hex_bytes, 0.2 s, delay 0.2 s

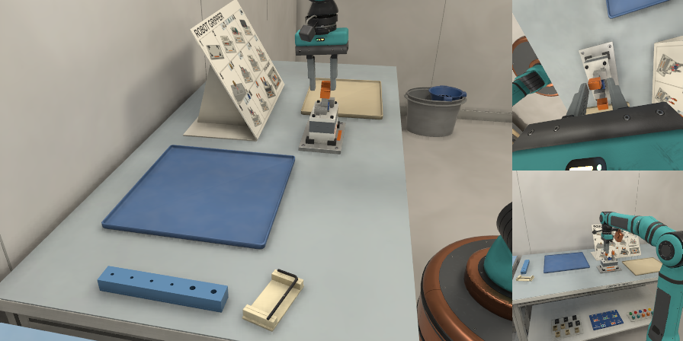R 146 349 1031, 7 100 -3, -97 8 24, 35. Camera 495, -1 48 87, 100 2 0

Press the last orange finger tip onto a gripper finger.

8B67D86F07897FD805515
